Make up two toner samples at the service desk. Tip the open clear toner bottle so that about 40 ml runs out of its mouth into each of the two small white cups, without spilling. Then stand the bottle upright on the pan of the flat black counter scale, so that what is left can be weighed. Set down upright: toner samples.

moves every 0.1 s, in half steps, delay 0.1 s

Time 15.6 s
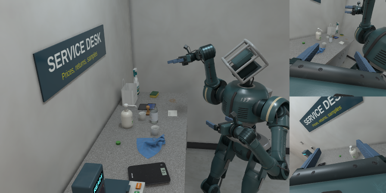C523 R537619691404511473477528593110e588589635 L584658548462510592593504537110e652710507

hold
R500494500 L500494500
R500482500e500482500 L500480500e500482500
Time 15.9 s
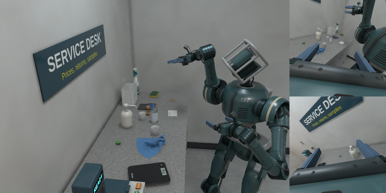C523 R537619691404511473477528593110e588589635 L584658548462510592593504537110e652710507

R500464500e500464500 L500464500e500464500
R500452500e500454498 L500452500e500454500
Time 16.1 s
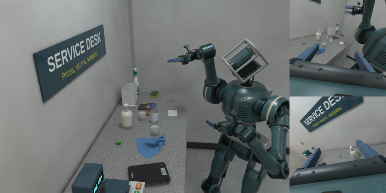C523 R537616691404511473477527593110e588588634 L584655548462510592593504537110e651709506

R500448500e502456498 L500450500e498452498
R500450500e502458498 L500452500e498454498
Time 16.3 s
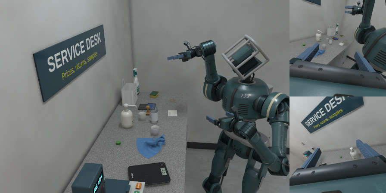C523 R537611691404511473477528593110e588583634 L584649548462510592593505537110e651704506

R500460500e500458500 L500460500e502460500
R500476500e496460504 L500474500e507470505
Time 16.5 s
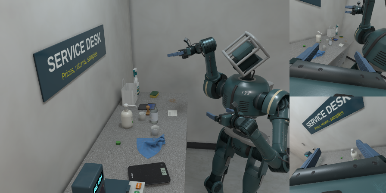C523 R537605691404511474477527593110e588576634 L584643548462510592593504537110e651697506

hold
R500500500
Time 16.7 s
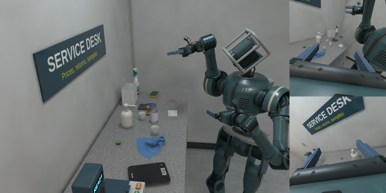C523 R537604691404511474477527593110e588574634 L584642548462510592593504537110e652695506

L500502500
hold
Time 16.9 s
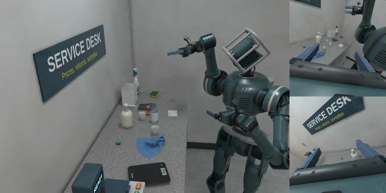C523 R537604691404511473477528593110e588574635 L584642548462510592593504537110e652695507

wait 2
R500502500500500498500
R498504500498500496500
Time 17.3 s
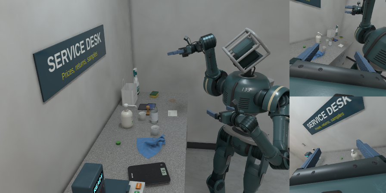C523 R537604691404511473477528593110e588574635 L584642548462510592593504537110e652695507

R498508498495502494500
R498512498495504490500
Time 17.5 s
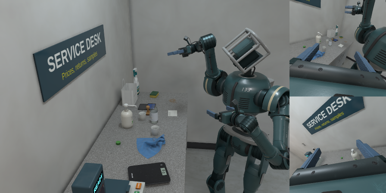C523 R537604691404512473478528593110e588574635 L584642548462510592593504537110e652695507

R498516498493504489500
R498520498491504485500
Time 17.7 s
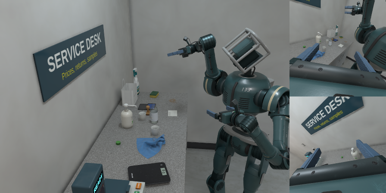C523 R537606691404515474480531593110e587574634 L584642548462510592593504537110e652695507

R496524498488506481500
R496526498488508479500
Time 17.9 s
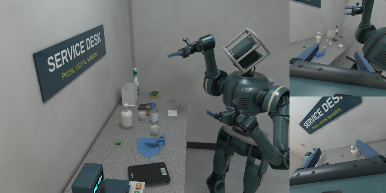C523 R537608691405519475483535592110e586575633 L584642548462510592593504537110e652695507

R498530496488508477500
R500532498486510475500
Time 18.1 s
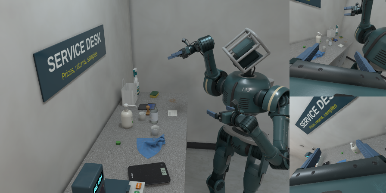C523 R536611691406527477490541590110e583577630 L584642548462510592593504537110e652695507

R502536500486514473500
R502540500483516471500
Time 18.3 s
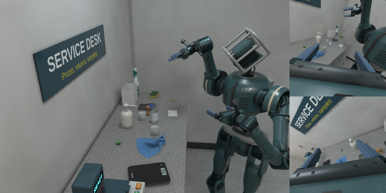C523 R536614691408533479496546589110e582577629 L584642548462510592593504537110e652695507

R504542500483518467500
R508544501483522465500
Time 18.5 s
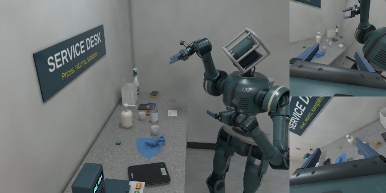C523 R536618690411541482506551586110e579579627 L584642548462510592593504537110e652695507

R510546503483526465500
R514548505483530465500
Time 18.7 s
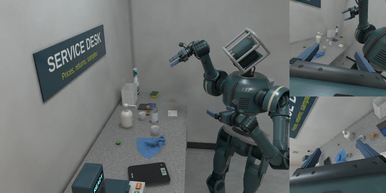C523 R537623691415551486519555581110e576582625 L584642548462510592593504537110e652695507

R519550508485534463500
R522552516488540461500e463542473
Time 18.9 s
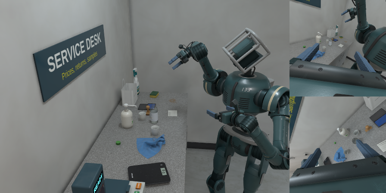C523 R539628691421561491535556575110e572585622 L584642548462510592593504537110e652695507

R525554536501544462500e458548476
R528550562517546464500e448554483
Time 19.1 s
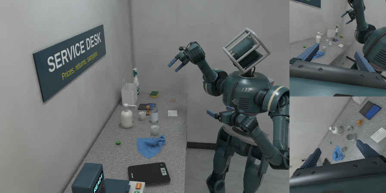C523 R542635694433574501557551564110e566592618 L584642548462510592593504537110e652695507

R534542583531544465500e441560491
R541530595541542464500e439566495
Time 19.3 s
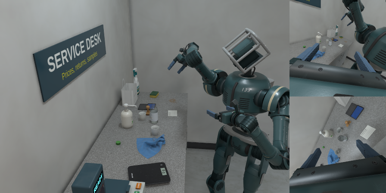C523 R544639699441580513570542558110e563595617 L584642548462510592593504537110e652695507

R551516598547542464500e440572497
R559498595551542463500e442578501
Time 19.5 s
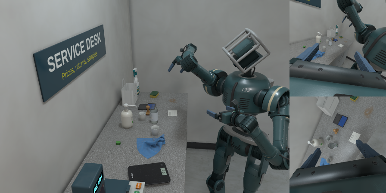C523 R550643711460583538585519549110e553606617 L584642548462510592593504537110e652695507

R567480592557542463500e444588505
R568458584561540462500e449594509
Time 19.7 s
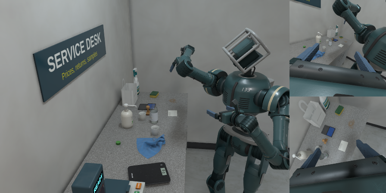C523 R555643719474580554592503540110e550610617 L584642548462510592593504537110e652695507

R569438574565538462500e453598514
R568416560569536462500e460600520
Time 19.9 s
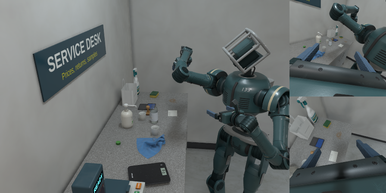C523 R562639728494569572596483524110e544620618 L584642548462510592593504537110e652695507

R562396543571534462500e466600521
R550380524575532461500e471606533
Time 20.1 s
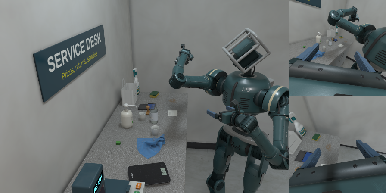C523 R570630735513548587594466505110e540630620 L584642548462510592593504537110e652695507

R534366501579528461500e477610538
R518356476583524458500e486610541
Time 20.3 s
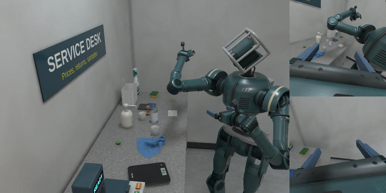C523 R576618738529521593587454483110e537641624 L584642548462510592593504537110e652695507

R500352452584520456500
R479354426586516456500
